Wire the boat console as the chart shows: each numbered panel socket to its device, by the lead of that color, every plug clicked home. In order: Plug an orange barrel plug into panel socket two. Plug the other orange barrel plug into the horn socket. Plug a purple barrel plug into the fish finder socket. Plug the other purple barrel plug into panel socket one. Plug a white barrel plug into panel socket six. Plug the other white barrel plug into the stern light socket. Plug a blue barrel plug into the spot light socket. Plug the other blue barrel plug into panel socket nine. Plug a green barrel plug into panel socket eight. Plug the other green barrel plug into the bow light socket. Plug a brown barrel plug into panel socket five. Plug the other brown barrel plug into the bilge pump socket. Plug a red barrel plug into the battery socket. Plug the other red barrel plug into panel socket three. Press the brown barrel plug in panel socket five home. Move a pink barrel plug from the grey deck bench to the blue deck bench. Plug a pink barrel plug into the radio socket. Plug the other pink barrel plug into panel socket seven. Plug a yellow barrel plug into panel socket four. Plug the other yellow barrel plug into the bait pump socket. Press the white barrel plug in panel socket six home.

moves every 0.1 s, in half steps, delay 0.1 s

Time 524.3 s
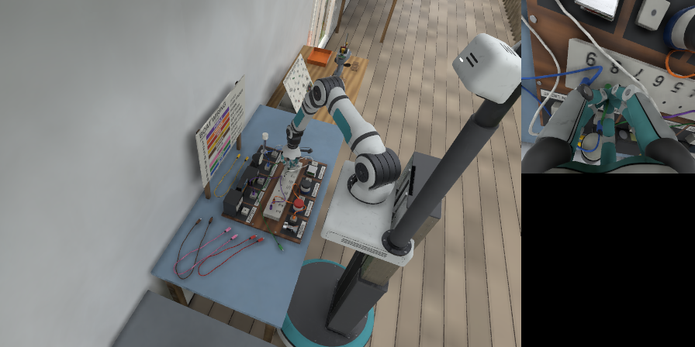C548 R556826556500600501416500446001t500492644i508497644m505507645r496508645l492496645e573673512

R503496495
R504494497
hold
Rt500525480i466511466m478470465r521469465l536513465
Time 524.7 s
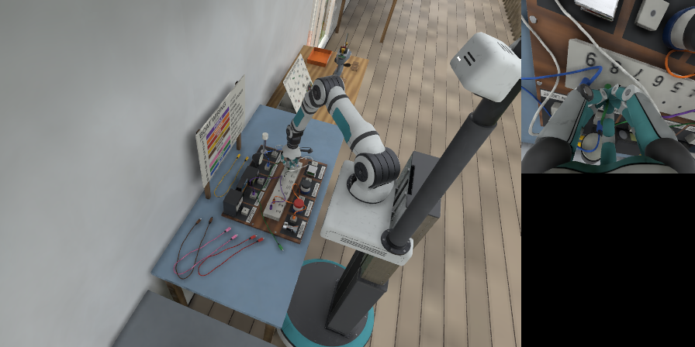C548 R556826556500600500416500446001t500492644i508498644m505507645r496508645l492496645e573673512

Rt500525479i465511465m478469463r522468463l536513463
Rt500527478i464511463m477468461r522467461l537514461
R501500496
R499506496t500526478m477469462r522468462l537514462
R499504496t500518485i473509475m483476474r517475474l528511474
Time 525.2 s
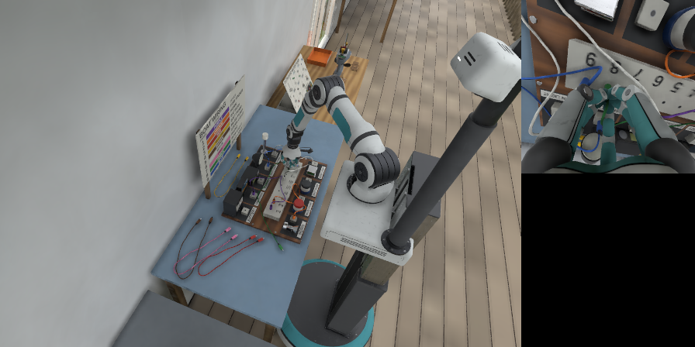C548 R556826556500600500416500446001t500492644i508498644m505507645r496508645l491496645e573673512

R500502498t500501496i494502493m496494492r504493492l507504492
R500498498t500488502i511496502m506509501r493507501l490498501
R502496498t500486503i514496503m508512502r491510502l487498502
R502492498t500486504i515495504m509513504r490511503l486498503
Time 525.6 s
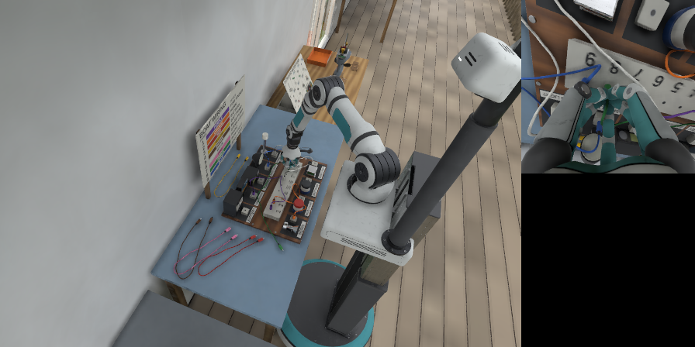C548 R556826556500600500416500446005t500489643i509497643m506507643r495509643l490495644e573673512

R502492498t500495502i507498502m504506502r496506502l494498502
R500490498i501500501m501501501r499501501
R500486498t500502500l501500500
R502480498i499500500
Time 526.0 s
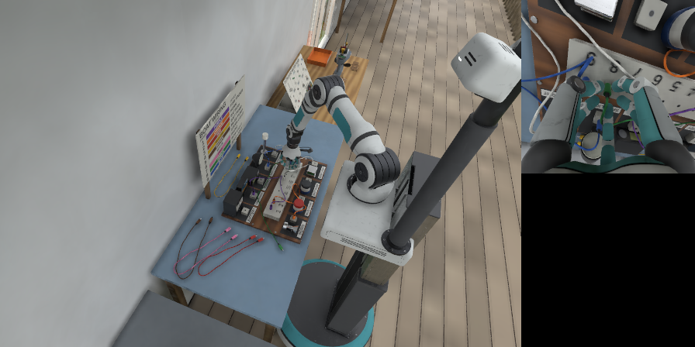C548 R556825556500600500416500446029t500477647i522493647m513518647r487518647l478493647e573672512

R502474498
R502462498
R501454494t500499500i501500500m501501500r500501500l499500500
R497452470498504500500t500495500i504499500m503504500r497504500l496499500
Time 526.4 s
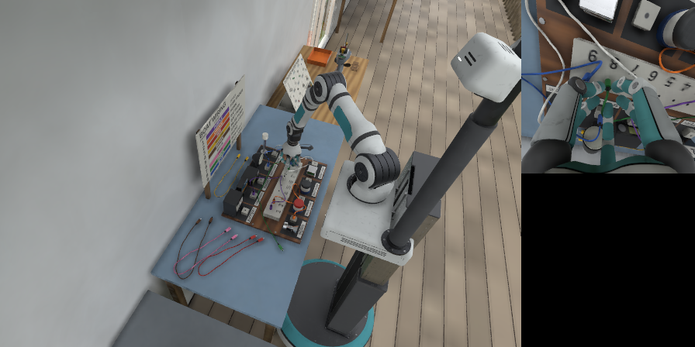C548 R556818556500600500416500446027t500479647i521493647m513518647r487518647l479493647e574665510

R492456443498506500500t500493500i507498500m504506500r496506500l494498500
R488472413498508498500t500494500
R484488391495510497500
R482498381495512497500l498499500
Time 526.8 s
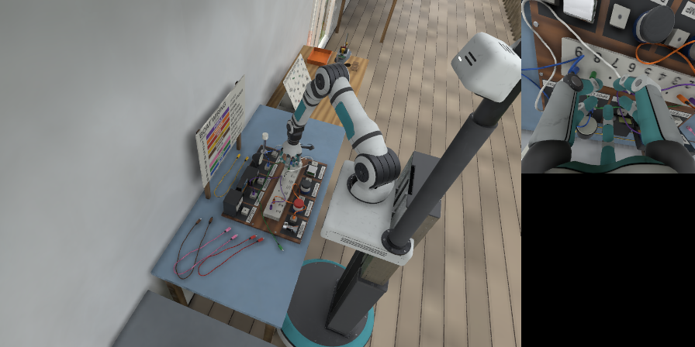C548 R554811545500600499413500450039t500472647i526492647m516522647r484522647l474492647e572656506

R484498379496512499500
R484498379498512498500
R484498379500512498500
R484498377500510498500
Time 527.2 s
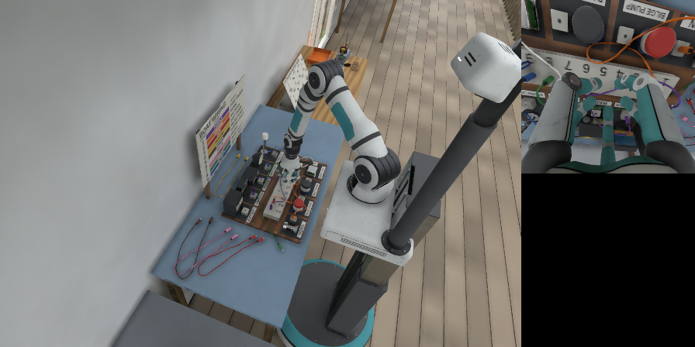C548 R550810519502600497409501458042t500471647i528491647m517524647r483523647l472491647e563650498

R484498381500508500500
R488500401500506500500
R490498421
R491498430500502500500
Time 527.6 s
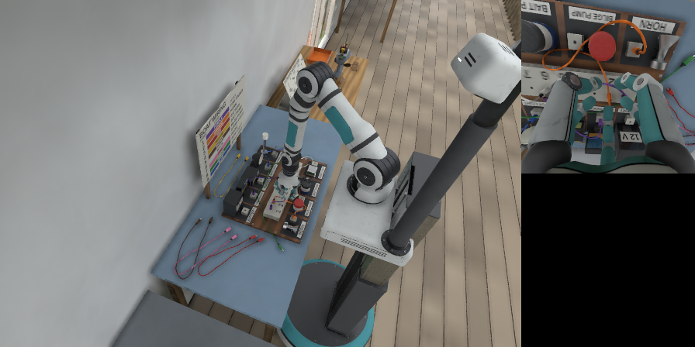C548 R547810493503600497407502464042t500471647i528491647m517524647r483523647l472491647e553647487

R491498426502500502500
R489498419502496502500
R488498411500494502500
R488500399501492504500
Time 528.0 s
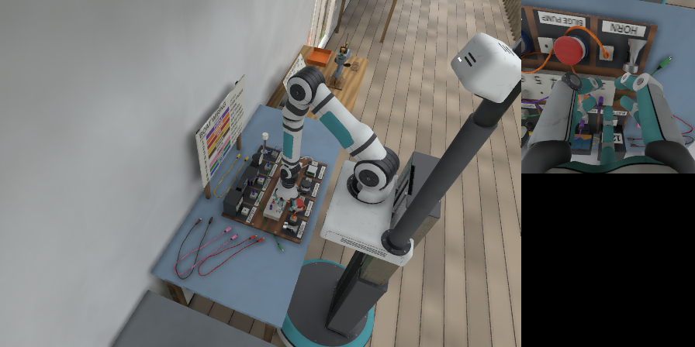C548 R544810476502600499407502464042t500471647i528491647m517524647r483523647l472491647e544646477

R485504387501486506500
R485514387501482504500
R487526397501482504500
R492542422498486502500
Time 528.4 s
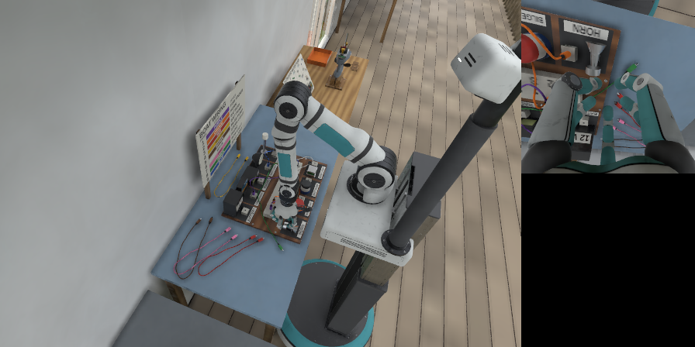C548 R541812453500600501411500455042t500471647i528491647m517524647r483523647l472491647e532648455

R495556450
R498556476498496500500
R500548490
R502528498498498500500
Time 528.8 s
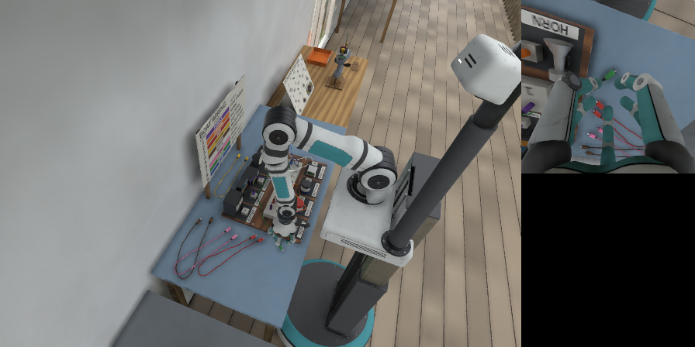C548 R539824440500600501414500449042t500471647i528491647m517524647r483523647l472491647e522663442

R502510500
hold
R502498502
hold
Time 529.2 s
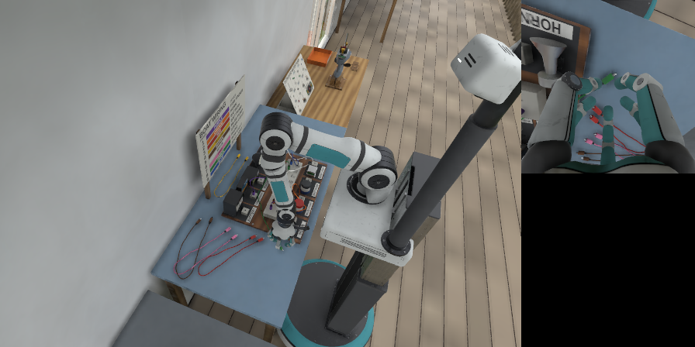C548 R539827439500600500414500448042t500471647i528491647m517524647r483523647l472491647e521664442

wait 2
R505498505
hold
R505498503
hold
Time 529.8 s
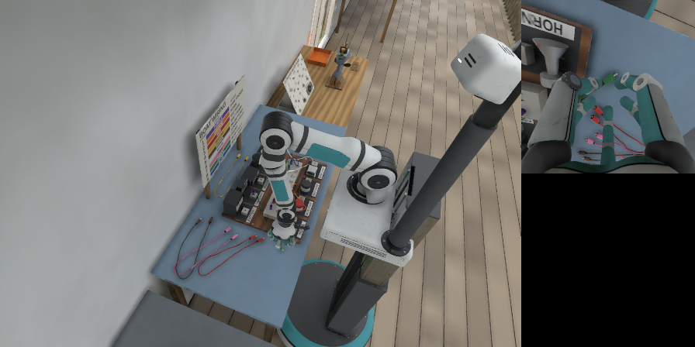C548 R539827440500600500414500448042t500471647i528491647m517524647r483523647l472491647e522664443

hold
R502522500
R502546498
R502556498
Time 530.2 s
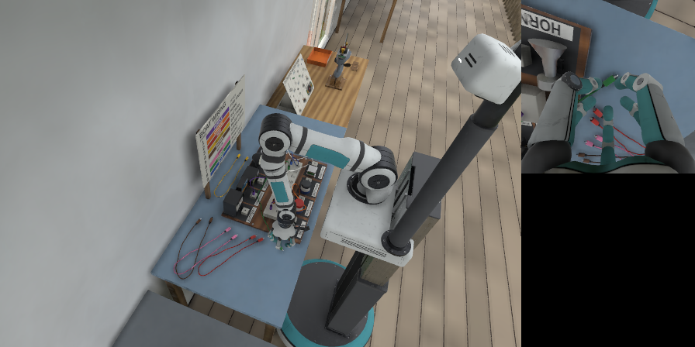C548 R539830440500600500414500448042t500471647i528491647m517524647r483523647l472491647e521666443

R502552500
R502540500500502500500
R502526500t500503500i497501500m499498500r501498500l502501500
R502514502500500500500t500506500i494502500m497495500r503495500l505502500
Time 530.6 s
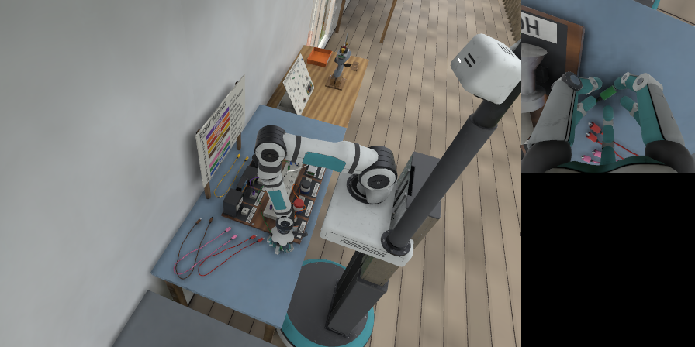C548 R539841439500600500414500449042t500471647i528491647m517524647r483523647l472491647e518678443

R502508502
Rt500506500i494502500m496495500r504495500l505502500
Rt500506500i494502500m496495500r504495500l505501500
Rt500506500i494502500m496495500r504495500l505501500
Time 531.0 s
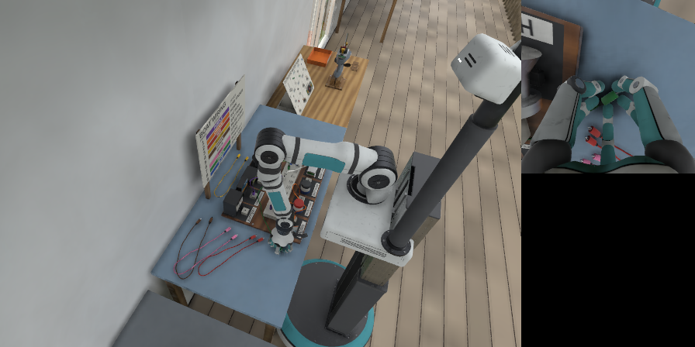C548 R539842440500600500414500449028t500478647i521493647m513518647r487518647l478493647e518680443

R502502502t500506500i494502500m496495500r501499500l505502500
Rt500506499i499501499m500499499r500500499l506503499
Rt500506499l506503499
Rt500502498i494502497m497494497r504495497l505502497
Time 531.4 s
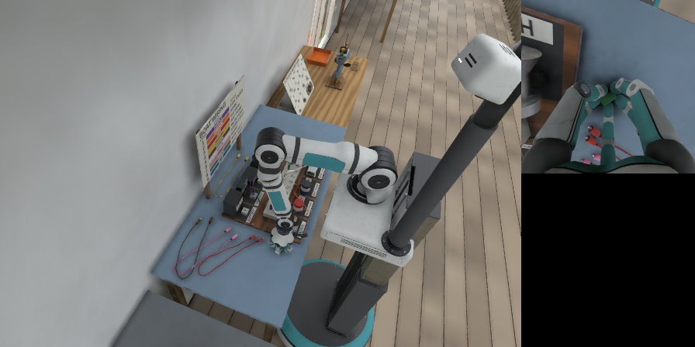C548 R539842440500600500414500449020t500487646i519494647m512517647r488518647l482493647e518680443

Rt500505497i486505494m492488494r508489495l511504494
Rt500509495i480507490m488483490r511484491l517506490
Rt500509494i479508488m488483488r510484489l519507488
R502498502m491484490r506485491l519508488
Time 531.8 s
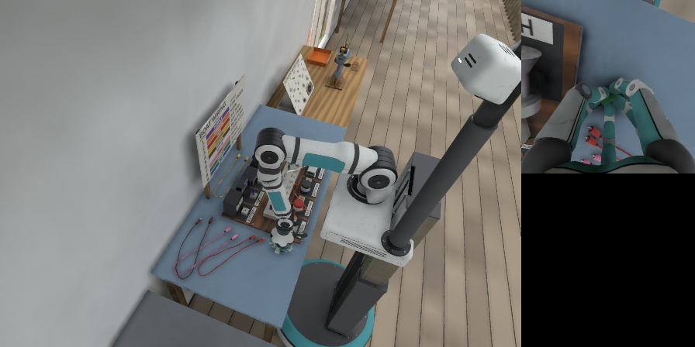C548 R539842439500600500414500449012t500490645i517493647m508514646r493514645l482492647e518680443

R502492502t500508495m492484490l518508489
R502484502l518509489
R502478500m493484490r505486492
R502470500
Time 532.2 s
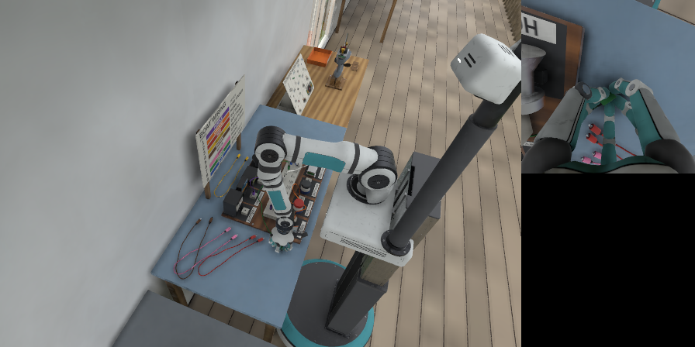C548 R539840440500600500414500449012t500490644i517493647m508514646r493514645l482492647e518679443

R502466502
R502478502r504485492
hold
hold
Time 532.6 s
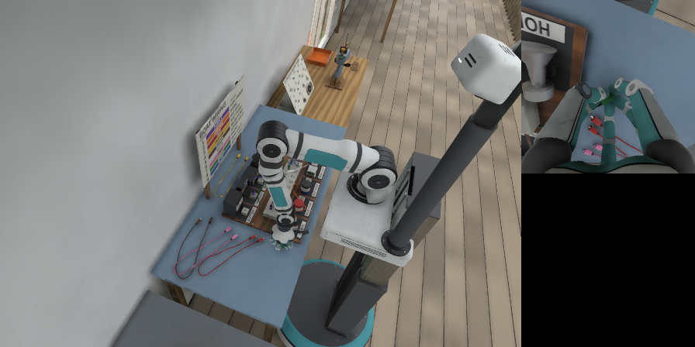C548 R539835440500600500414500449012t500490644i517493647m508514646r493514645l482492647e519673442

Ri480509488m494483491r503485492
R502498500500496500500
R511502496500478500500
R521508492500460500500
R525510491500452500500m495483490r502484492l519509488
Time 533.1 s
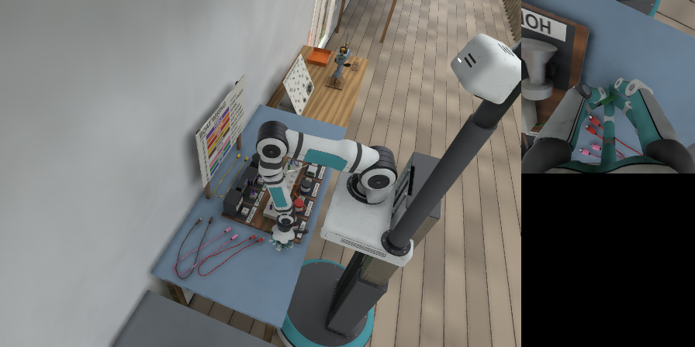C548 R540835439500600500418500443012t500490644i517493647m508513646r493514645l482492647e519673442

R525508491500452500500
R521506492500452502500
R521506492500450502500
R521508492500450500500
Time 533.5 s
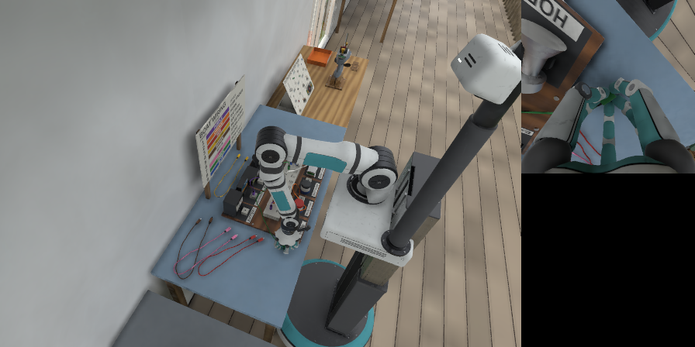C548 R545838437500600500444500417012t500490645i517493647m508513646r492514645l482492647e518677440

R521508492500452500500i480510487m496483490r501484492
R523508490500452500500
R524508489500456500500
R515512495500472500500
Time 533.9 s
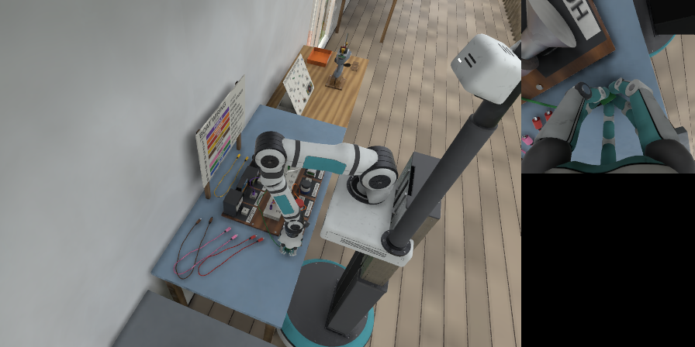C548 R549840435500600500479500402012t500489645i517493647m508513646r492513645l482492647e517680437

R506512499
R502508502m497482491r500484493l519510488
R502504502t500507496i484508491m498487494r503490495l515508492
Rt500502498i494503497m499495498r500496498l505503497
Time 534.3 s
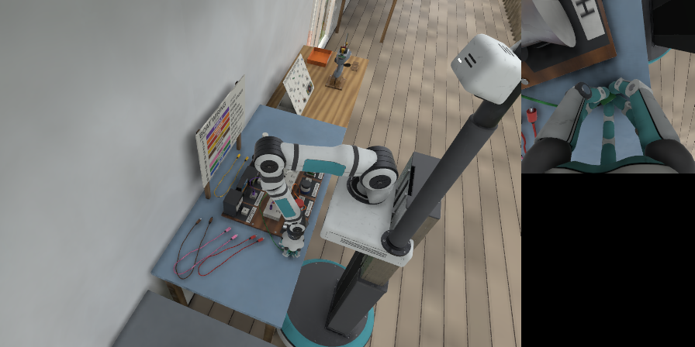C548 R551842434500600500492500400012t500489645i517493647m508513646r492514645l482492647e517684436

R502500500t500499500i501500500m500500499r500500499l500499500
Rm500500499r499500500
Rt500499500i501500500m501500500r499500500l499500500
Rt500499500i501500500m501500500r499500500
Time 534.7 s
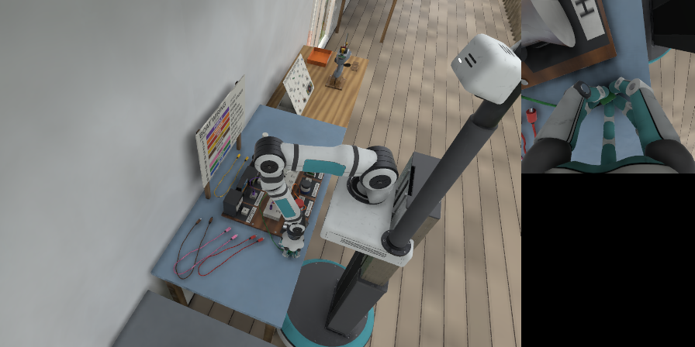C548 R551842434500600500491500400015t500488645i518492647m508515646r492515645l481491647e517684436

Rt500497500i503499500m502502500r498502500l497500500
Rt500491501i507499500m506505500r494506500l493499500
Rt500488501i511498499m509508499r492508500l489499499
Rt500490501i511499499m506505500r494506500l489500499
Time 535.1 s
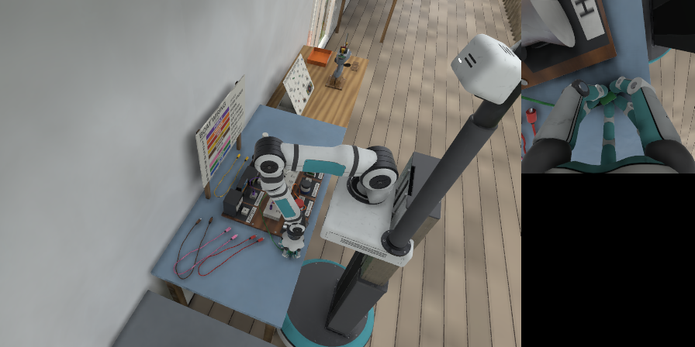C548 R551842434500600500491500400022t500484645i520492647m511517646r489517645l479490647e517684436

Ri506500500r497502501l492500500
Ri499501501m500500501r500500501l499501501
Rt500499501l502501501
Ri497501500l503501500
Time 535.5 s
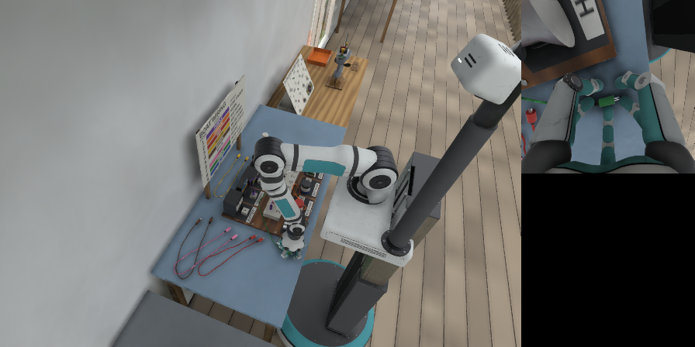C548 R551842434500600500491500400038t500474646i529491646m516522646r484523646l469490646e517684436

Ri497500500l503501500
Rl503501500
R502498502i499500500
R502494502l502500500
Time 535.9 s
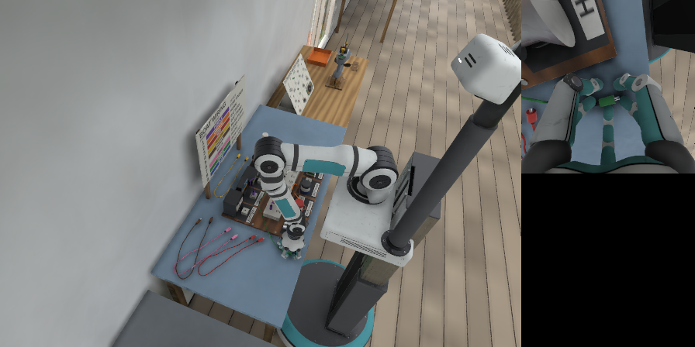C548 R551842434500600500491500400038t500473647i526491647m516522647r484522646l472491647e517684436

R502488502l501500500
R502480500l499500500
R502474500l499500500
R502466502
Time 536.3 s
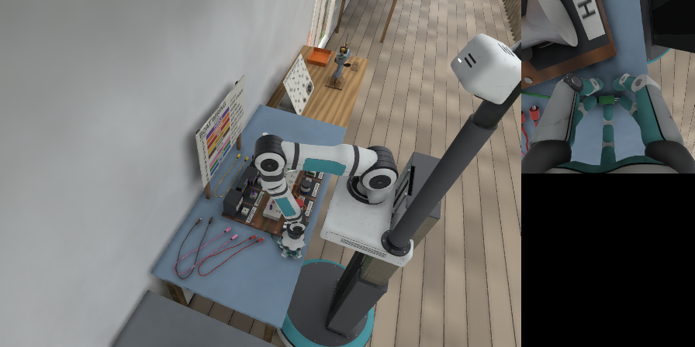C548 R551840434500600500491500400038t500473647i525492647m516522647r484522646l473491647e517681436

R502456502l501500500
R502450502
R502450502
R502468502
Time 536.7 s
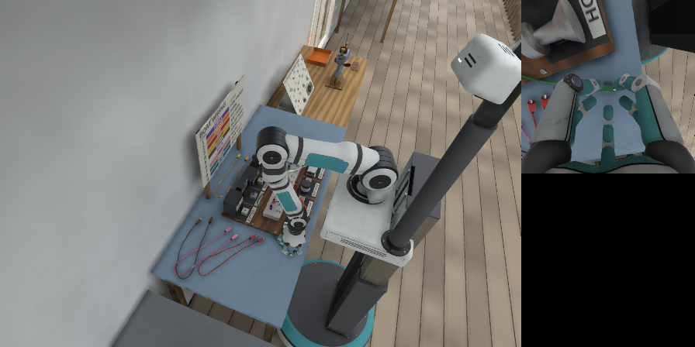C548 R551831434500600500491500400038t500473647i525492647m516522647r484522646l473491647e519672436

hold
hold
hold
R489500508500516488500t500503500i498501500m499499500r500499500l502501500
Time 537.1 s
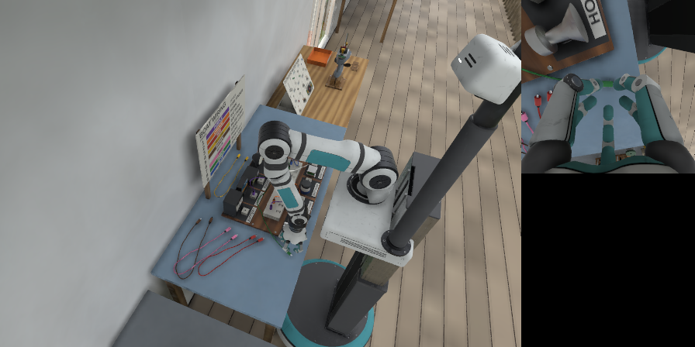C548 R551827434500600500491500400038t500473647i525492647m516522647r484522646l474491647e520668436

R477502516502534475500t500505500i495502500m497496500r502496500l505502500
R473502517501540471500l505502500
R481502516501542471500t500501500i499500500m499499500r501498500l502501500
R482500513497542472500t500506497i492503496m495493496r505494497l508503496
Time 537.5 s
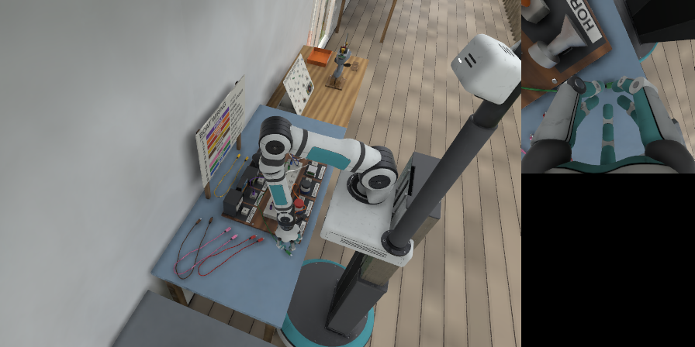C548 R546828437520598498464506407030t500478647i521493647m514519647r486519646l478493647e521665440

R484500511493542475500t500501500i499500500m499499500r501498500l501500500
R486502511491542475500
R486504513491542475500
R486506513489542476500t500499500
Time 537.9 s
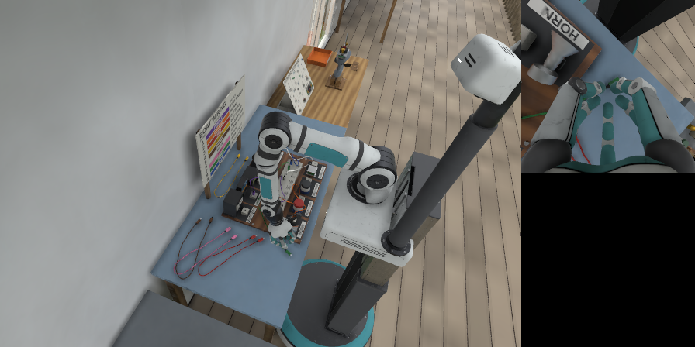C548 R543828439536592484438511423026t500479647i520493647m512517646r487517646l480493647e521669450

R488508514487540476500
R488510514485540476500
R490514512484540479500
R494520509487532482500
